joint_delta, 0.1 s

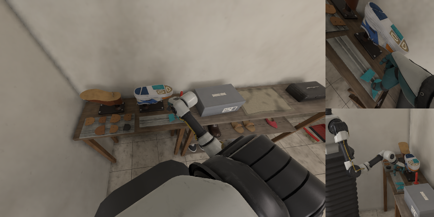R joints -1 24 110 20 -70 9, 443 -338 120, 0 0 -100, 100 -2 0, 45, tips 15 6 125, 15 88 125, 6 44 75, -10 40 67, -22 39 60. Torso joints 438. Base. Head -30 52. Camera 57 -42 754, 54 -31 -79, -50 -87 0

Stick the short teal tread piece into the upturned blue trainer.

R494468437479565470501t500500500i500500500m500500499r500500500l500500500 B500500500 E500500
